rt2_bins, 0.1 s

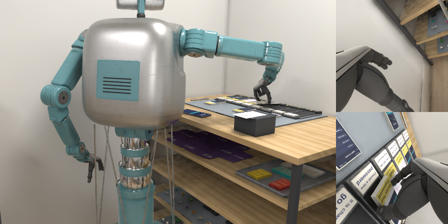R 549 -498 887, 25 -27 -93, 60 79 -7, 34, tips 15 13 124, 15 79 125, 7 45 62. L 100 270 532, 14 0 -99, -99 0 -14, 96, tips 15 12 123, 21 -106 124, 4 -106 125. Base. Camera -1183 -568 1200, 92 32 -22, 33 -94 1

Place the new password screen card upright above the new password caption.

0 127 128 125 128 128 128 205 128 128 128 128 128 128 128 128 128 128 128 128 128 128 128 0 128 128 128 128 128 128 128 128 128 128 128 128
